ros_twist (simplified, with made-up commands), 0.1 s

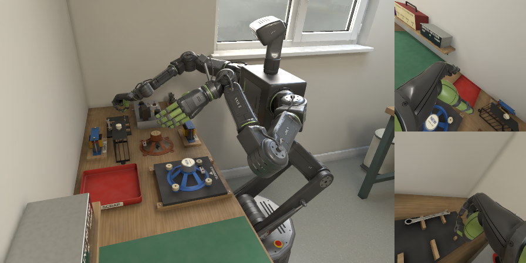R 683 -416 79, 39 -12 -91, 69 -62 38, 0, tips 17 34 106, 19 55 108, 6 44 65, -10 42 58, -22 41 52. L 498 172 322, 66 -51 -56, -61 -79 1, 96, tips 15 12 123, 21 -106 124, 4 -106 125, -13 -107 122, -28 -104 102. Base. Camera 624 978 698, -24 -84 -49, -96 27 2

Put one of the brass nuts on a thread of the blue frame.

right_twist: {linear: {x: 0.002, y: 0.002, z: 0.014}, angular: {x: -0.04, y: -0.12, z: 0.01}}
right_gripper: {position: 0.000}
right_thumb: {thumb_x: 0.000, thumb_y: 0.000, thumb_z: 0.000}
right_index: {index_x: 0.000, index_y: 0.000, index_z: 0.000}
right_middle: {middle_x: 0.000, middle_y: 0.000, middle_z: 0.000}
right_ring: {ring_x: 0.000, ring_y: 0.000, ring_z: 0.000}
right_little: {little_x: 0.000, little_y: 0.000, little_z: 0.000}
left_twist: {linear: {x: 0.004, y: -0.002, z: -0.002}, angular: {x: 0.00, y: 0.00, z: 0.00}}
left_gripper: {position: 0.096}
left_thumb: {thumb_x: 0.000, thumb_y: 0.000, thumb_z: 0.000}
left_index: {index_x: 0.000, index_y: 0.000, index_z: 0.000}
left_middle: {middle_x: 0.000, middle_y: 0.000, middle_z: 0.000}
left_ring: {ring_x: 0.000, ring_y: 0.000, ring_z: 0.000}
left_little: {little_x: 0.000, little_y: 0.000, little_z: 0.000}
cmd_vel: {linear: {x: 0.000, y: 0.000}, angular: {z: 0.00}}
